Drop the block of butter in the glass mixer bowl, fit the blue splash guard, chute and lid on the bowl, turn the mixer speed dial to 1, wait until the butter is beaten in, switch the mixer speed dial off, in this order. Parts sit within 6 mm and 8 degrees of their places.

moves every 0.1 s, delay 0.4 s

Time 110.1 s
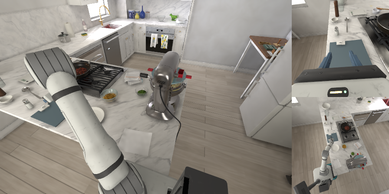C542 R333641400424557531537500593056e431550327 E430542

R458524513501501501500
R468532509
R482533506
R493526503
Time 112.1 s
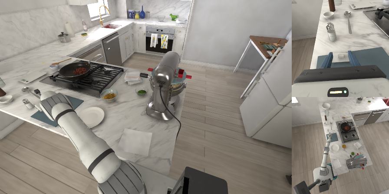C542 R298676416425556535543500590049e405602340 E430542

R500499500500500500460
R500499500500500500460
R500499500500500500460
R500499500500500500460
R500500500500500500465
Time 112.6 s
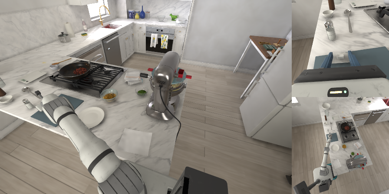C542 R297678416425556535543500590049e404605340 E430542

hold
hold
hold
hold
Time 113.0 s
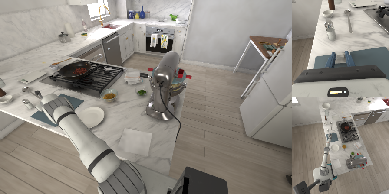C542 R297677416425556535543500590024e404605340 E430542

hold
R504486498
R510472496
R517456493
R525454489
R534459485
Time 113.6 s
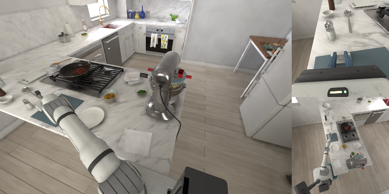C542 R298674416425556535543500590023e405603340 E430542

R544468482499499500500
R550475480499498500500
R552479479
R552481479500498499500
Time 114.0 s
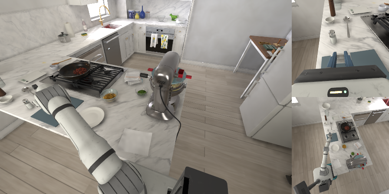C542 R309657411425556536543500590023e411580337 E430542

R552481479500498499500
R552481479500497500500
R552481480
R552481480499498500500
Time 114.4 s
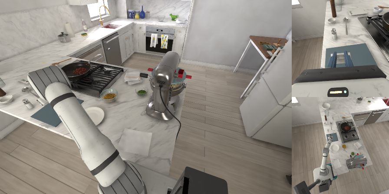C542 R330648403424556534541500591023e424559332 E430542

R552480480499498499500
R552480480499498499500
R552480480500498500500
R552481480500498500500
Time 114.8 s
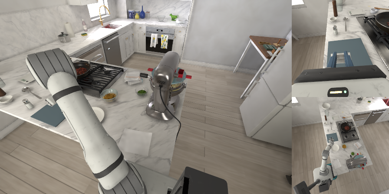C542 R349641396423555532539500592023e437544325 E430542

R551481480499498500500
R550481480499498500500
R547482481500498500500
R538485485
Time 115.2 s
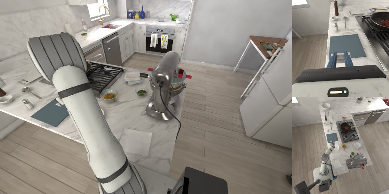C542 R371633388423555531537500593023e452533316 E430542

R527490490
R514495495499499499500
hold
hold
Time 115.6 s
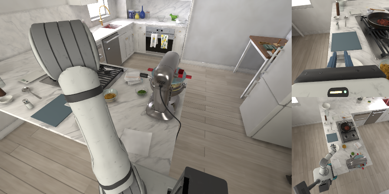C542 R391625380422555529535500594023e464526306 E430542

hold
hold
hold
B493500500
